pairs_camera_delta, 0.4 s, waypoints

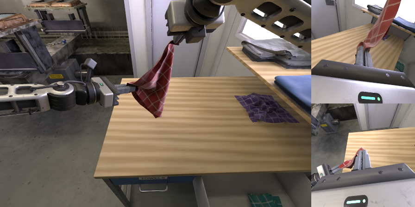R 65 -188 375, -17 -6 98, 98 -16 15, 2. L -89 -57 476, 75 -18 63, 61 54 -57, 2. Base. Head 0 43. Camera 1361, 0 -73 -68

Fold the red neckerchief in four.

R: position x=-4 y=+22 z=-5 rotation rx=-3.3 ry=-3.6 rz=-4.2 grip=-1 | L: position x=-26 y=+0 z=-11 rotation rx=-1.4 ry=+8.1 rz=+10.2 grip=-2 | base forward=+0 left=+0 turn_left=+0.0
